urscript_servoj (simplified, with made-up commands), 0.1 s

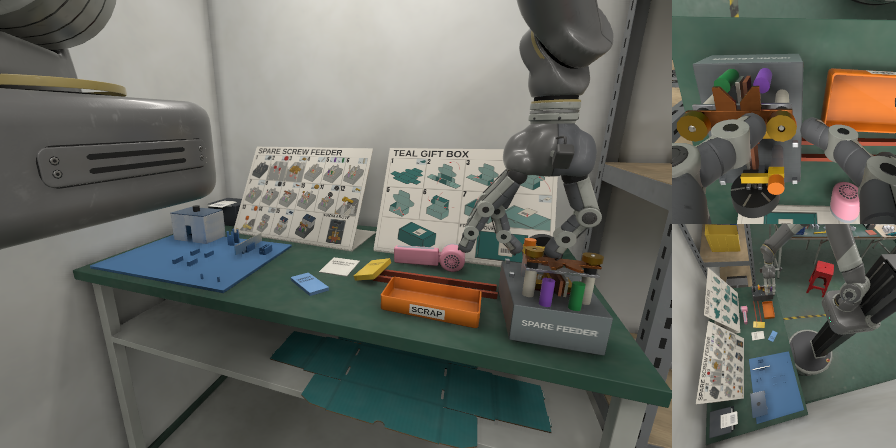R joints 51 44 11 97 -24 46 -137, 482 -390 955, 0 0 -100, -2 100 0, 28, tips 0 -27 176, 30 96 176, 0 24 178, -30 94 176. Torso joints 870. Base. Camera -99 -325 1130, 87 40 -27, 42 -91 -1
servoj([0.8926, 0.7653, 0.1928, 1.6981, -0.4176, 0.8103, -2.3930])
rq_move(208)
set_thumb([0.000, -0.027, 0.176])
set_index([0.030, 0.096, 0.176])
set_middle([0.000, 0.024, 0.178])
set_ring([-0.030, 0.094, 0.176])
set_torso([0.870])
set_base([0.000, 0.000, 0.0000])

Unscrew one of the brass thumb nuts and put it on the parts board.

servoj([0.8090, 0.7577, 0.0813, 1.6976, -0.2952, 0.8000, -1.9850])
rq_move(203)
set_thumb([0.000, -0.028, 0.176])
set_index([0.030, 0.110, 0.168])
set_middle([0.000, 0.026, 0.178])
set_ring([-0.030, 0.108, 0.169])
set_base([0.000, 0.000, -0.0001])
